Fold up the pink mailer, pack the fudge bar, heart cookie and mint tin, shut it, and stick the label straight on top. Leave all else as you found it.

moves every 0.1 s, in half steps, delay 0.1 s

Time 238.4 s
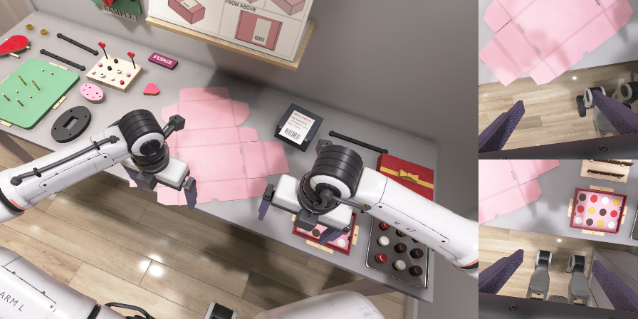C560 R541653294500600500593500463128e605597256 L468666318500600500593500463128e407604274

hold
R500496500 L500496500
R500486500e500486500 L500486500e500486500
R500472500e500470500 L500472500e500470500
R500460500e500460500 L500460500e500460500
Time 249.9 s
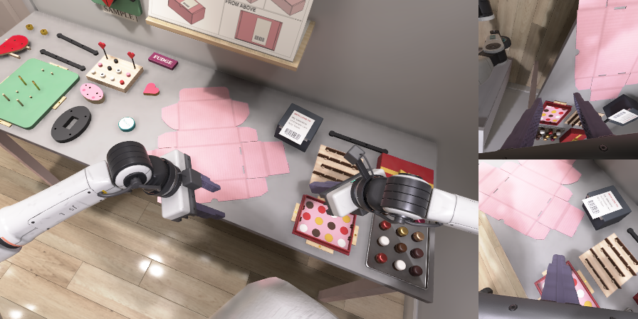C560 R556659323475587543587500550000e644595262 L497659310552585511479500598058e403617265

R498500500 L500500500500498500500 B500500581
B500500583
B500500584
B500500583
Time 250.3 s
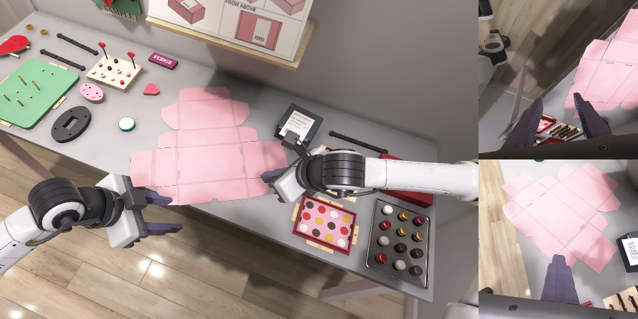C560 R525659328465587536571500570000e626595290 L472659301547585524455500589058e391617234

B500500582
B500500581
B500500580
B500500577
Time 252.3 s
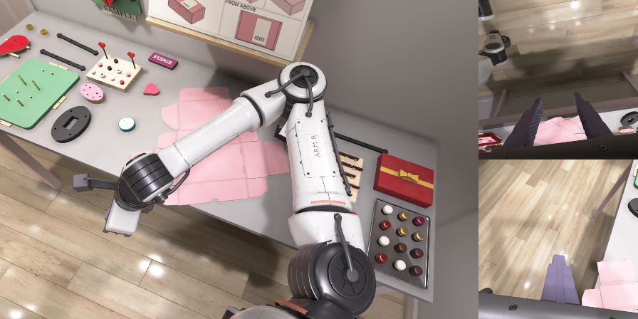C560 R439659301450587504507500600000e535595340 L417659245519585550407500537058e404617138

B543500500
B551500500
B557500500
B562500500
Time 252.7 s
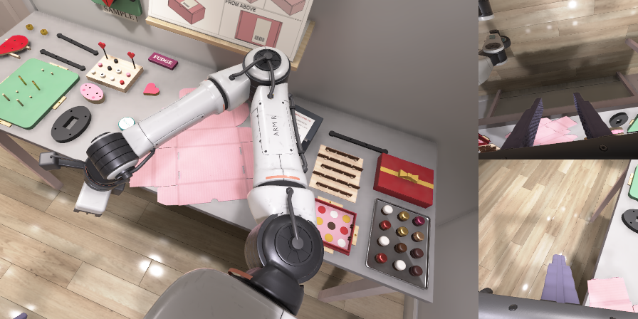C560 R422659311450587504507500600000e521595349 L400659255519585550407500537058e389617146

B565500500
B566500500
B565500500
B562500500
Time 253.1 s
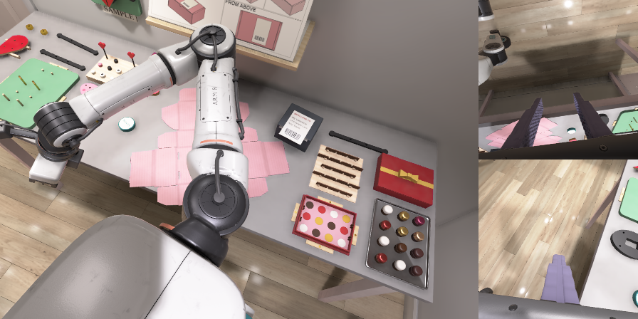C560 R397659326450587504507500600000e496595363 L375659270519585549407500537058e365617161

B556500500
B549500500
B541500500
B532500500
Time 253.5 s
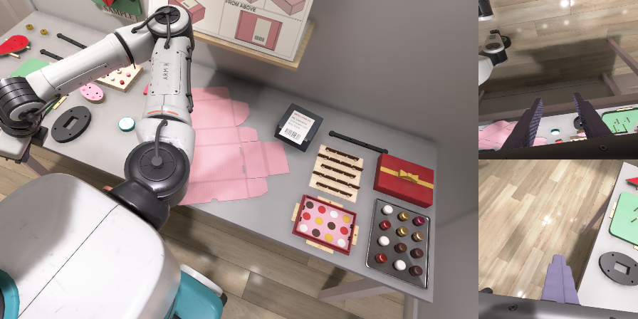C560 R377659338450587504507500600000e475595376 L355659282520585549407500537058e344617174

B522500500
B510500500
B502500497
R502498498 B499500492
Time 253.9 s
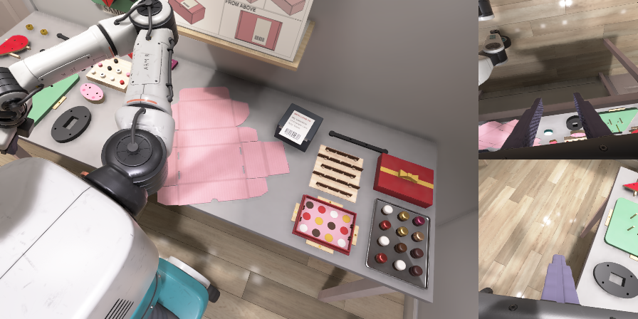C560 R370659342451587504507500600000e466595381 L348659286520585549407500537058e335617179

B499500484
B500500476
B501500469
R502500500 L502500502 B501500462
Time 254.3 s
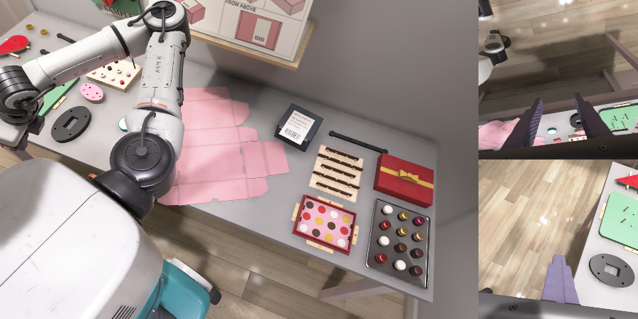C560 R376659346451587507513500599000e472595380 L351659291522585548409500542058e332617184

B500500456
R502500502 B500500449
B500500443
B500500438
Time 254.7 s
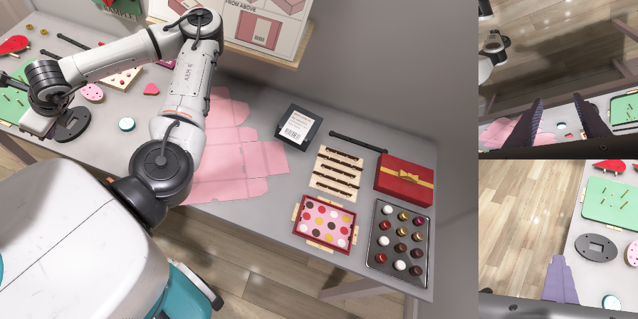C560 R391659356452587514527500596000e490595376 L358659305529585545416500555058e325617200

B500500434
B500500429
B500500425
B500500422
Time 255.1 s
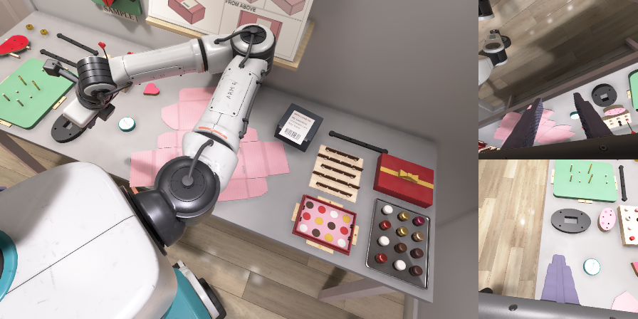C560 R415659365456587523546500589000e515595365 L373659323538585538429500571058e319617226

R502500500 L502500500 B500500420
B500500418
B500500417
B500500417
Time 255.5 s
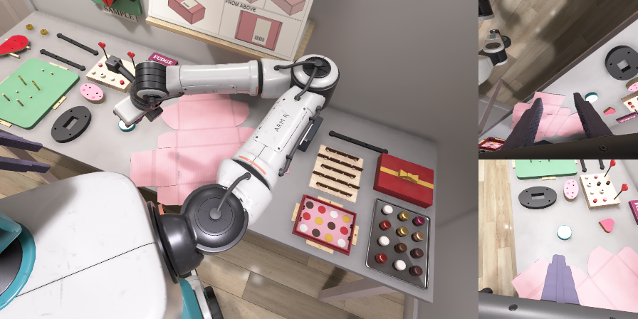C560 R446659370463587533566500575000e543595345 L394659339546585527449500586058e318617258

B500500417
B500500418
B500500420
B500500422
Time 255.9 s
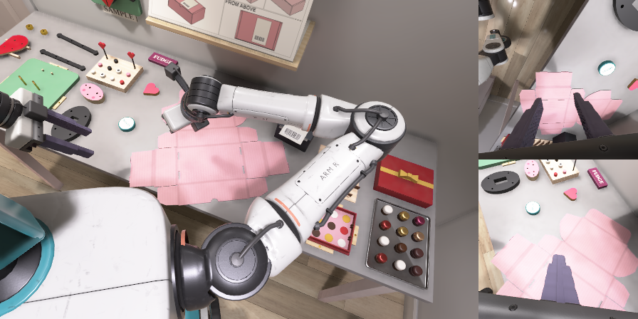C560 R477659367472587541583500556000e565595319 L419659350551585515472500596058e325617291

B500500425
B500500430
R498500500 B500500434
B500500439
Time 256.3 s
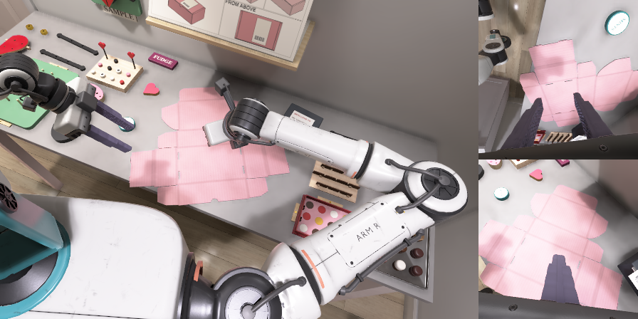C560 R503659358482587547593500536000e579595291 L443659354553585503494500600058e339617318

B500500444
L498500502 B500500450
B500500456
B500500463
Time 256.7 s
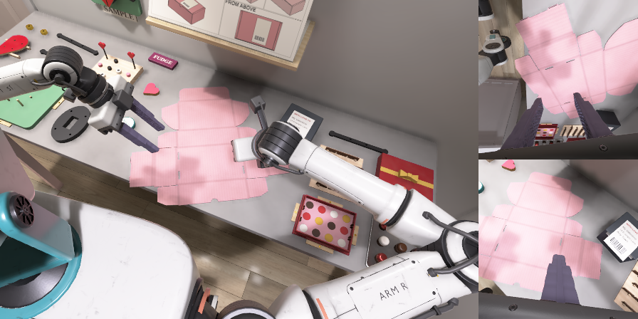C560 R521659347490587549598500520000e584595268 L461659354553585495510500599058e353617336

B500500470
R498500502 B500500477
B500500485
L498500500 B500500493
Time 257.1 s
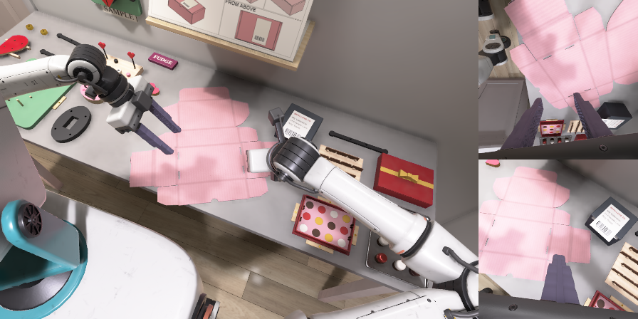C560 R529659341494587550599500512000e586595255 L470659352552585490519500598058e362617345

hold
hold
hold
hold
R509524540
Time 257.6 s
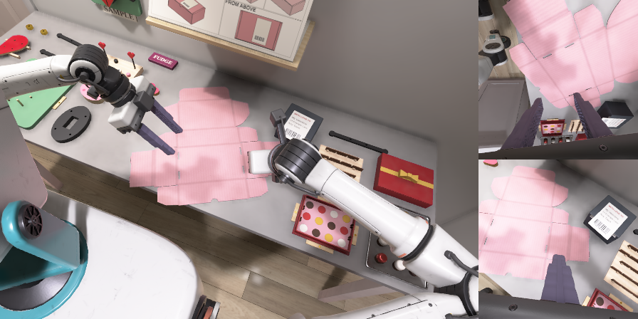C560 R530659341494587550599500511000e586595254 L471659352552585490519500598058e363617345

R517548581
R521558598500498500500
R521556596
R520556593
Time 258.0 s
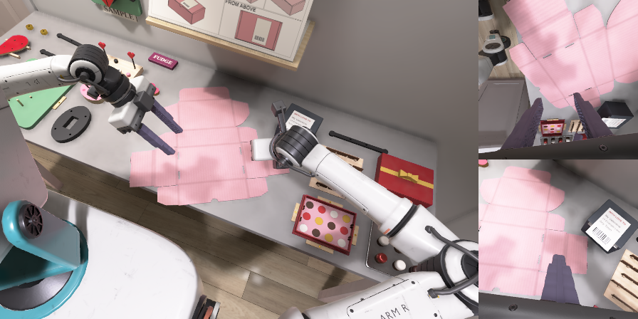C560 R533667354494587549599500512000e583598263 L471659352552585490519500598058e363617345

R518560593502498500500
R512568588e463528566
R507574580
R501574567
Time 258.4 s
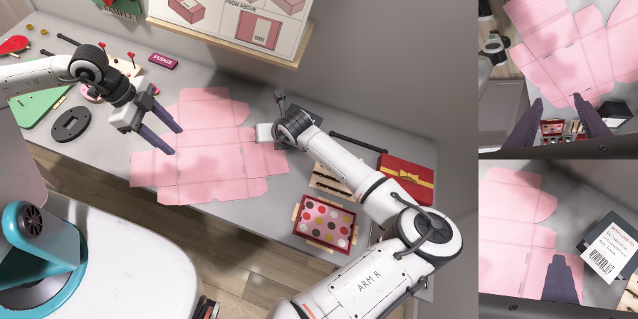C560 R536681374493587549599501513000e576604277 L471659352552585490519500598058e363617345

R497572552
R498562530
R499550508
R502528488502502498500
